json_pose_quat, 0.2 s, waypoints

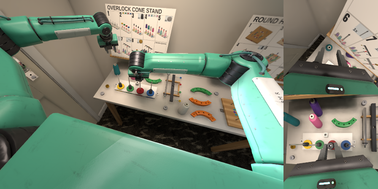R 547 151 156, 45 9 -89, 18 -98 -1, 23. L 681 397 229, 40 23 -89, 50 -87 0, 42. Base. Camera 126 22 587, 56 16 -81, 27 -96 0
{"right": {"position": [0.547, 0.151, 0.156], "rotation": [0.024, -0.968, -0.087, -0.235], "gripper": 0.023}, "left": {"position": [0.681, 0.397, 0.229], "rotation": [0.061, -0.939, -0.251, -0.229], "gripper": 0.042}, "base": [0.000, 0.000, 0.000]}

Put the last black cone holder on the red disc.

{"right": {"position": [0.547, 0.151, 0.154], "rotation": [0.026, -0.967, -0.090, -0.237], "gripper": 0.000}, "left": {"position": [0.680, 0.397, 0.229], "rotation": [0.065, -0.936, -0.256, -0.231]}, "base": [0.000, 0.001, 0.000]}
